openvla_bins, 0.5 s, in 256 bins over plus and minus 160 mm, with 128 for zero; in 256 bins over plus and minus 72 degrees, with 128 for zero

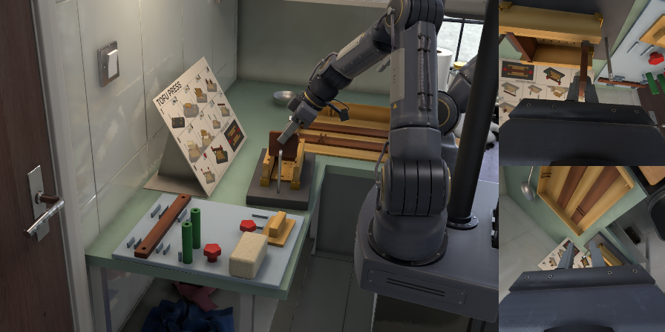R 363 -291 1688, -43 60 67, 42 79 -44, 29. L 89 -75 1563, -57 70 44, -16 44 -89, 9. Base. Camera 1598, 3 -89 -45

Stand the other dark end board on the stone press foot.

128 128 128 128 128 128 67 128 135 131 128 128 128 19 128 128 128
